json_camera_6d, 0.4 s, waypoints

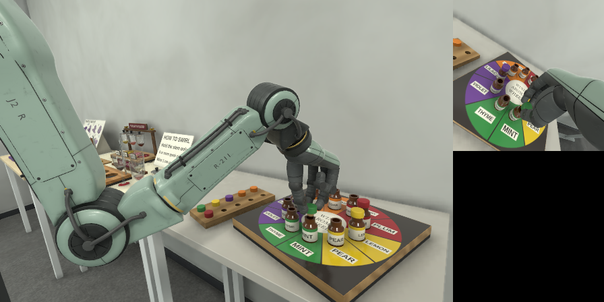R 185 117 558, 9 97 24, 81 -21 55, 15, tips 19 38 148, 31 69 150, 8 75 150, -14 52 67. Base. Camera 384, -8 -97 -24
{"arm": {"position": [0.185, 0.117, 0.558], "rotation": [-0.580, -0.151, 0.801, 0.810, -0.211, 0.547], "gripper": 0.015, "thumb": [0.019, 0.038, 0.148], "index": [0.031, 0.069, 0.150], "middle": [0.008, 0.075, 0.150], "ring": [-0.014, 0.052, 0.067]}, "base": [0.000, 0.000, 0.000]}

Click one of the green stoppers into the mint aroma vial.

{"arm": {"position": [0.185, 0.128, 0.562], "rotation": [-0.580, -0.151, 0.801, 0.810, -0.211, 0.547], "gripper": 0.000, "thumb": [0.022, 0.061, 0.140], "index": [0.028, 0.057, 0.146], "middle": [0.008, 0.062, 0.144], "ring": [-0.014, 0.052, 0.066]}, "base": [0.000, 0.000, 0.000]}
